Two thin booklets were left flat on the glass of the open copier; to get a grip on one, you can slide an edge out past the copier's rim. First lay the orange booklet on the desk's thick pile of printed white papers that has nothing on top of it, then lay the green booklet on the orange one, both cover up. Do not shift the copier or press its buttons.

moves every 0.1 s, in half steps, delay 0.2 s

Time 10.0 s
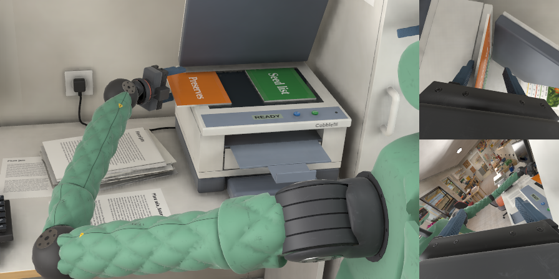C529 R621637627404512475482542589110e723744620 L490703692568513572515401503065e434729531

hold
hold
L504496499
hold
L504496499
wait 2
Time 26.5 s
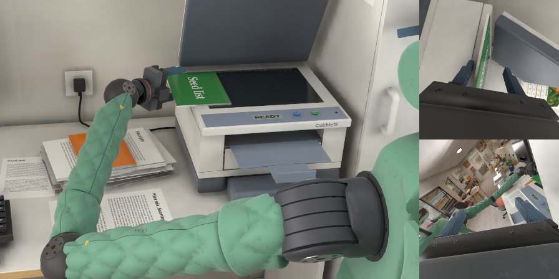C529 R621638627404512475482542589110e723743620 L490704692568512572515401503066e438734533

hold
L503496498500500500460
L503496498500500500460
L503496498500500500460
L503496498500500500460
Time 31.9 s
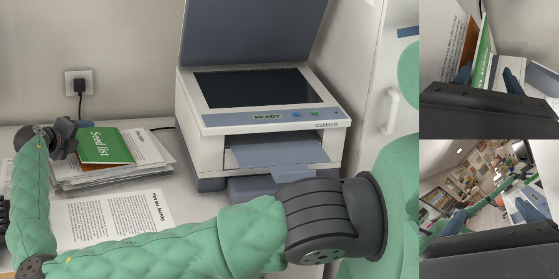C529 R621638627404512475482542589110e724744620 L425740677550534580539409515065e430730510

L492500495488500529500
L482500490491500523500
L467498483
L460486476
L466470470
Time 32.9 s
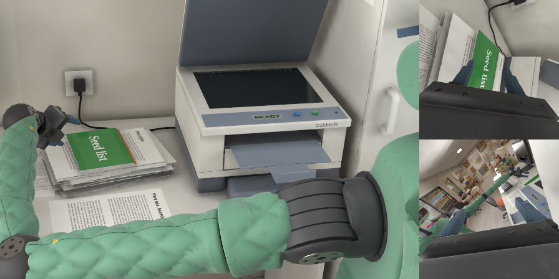C529 R621638627404512475482542589110e724744620 L415731667538554575561424523065e423713502

L497442466
L499464479
L501484490
hold
hold
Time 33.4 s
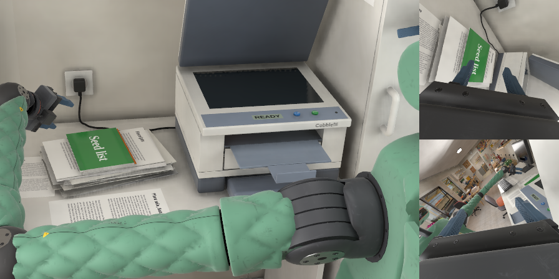C529 R621637627404512475482542589110e724744620 L413714657538554575561424523065e419701493

hold
hold
hold
hold
hold
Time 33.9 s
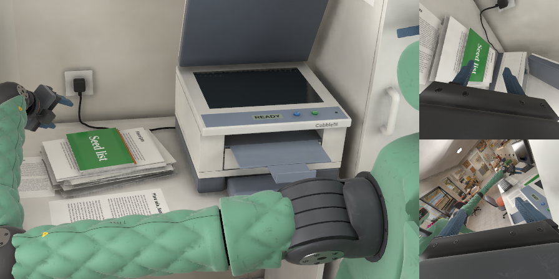C529 R621637627404512475482542589110e723744620 L413714656538554575561424523065e419701492

hold
hold
hold
hold
hold
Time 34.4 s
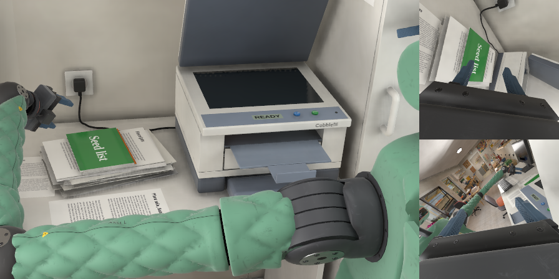C529 R621638627404512475482542589110e723744620 L413714656538554575561424523065e419701492

done
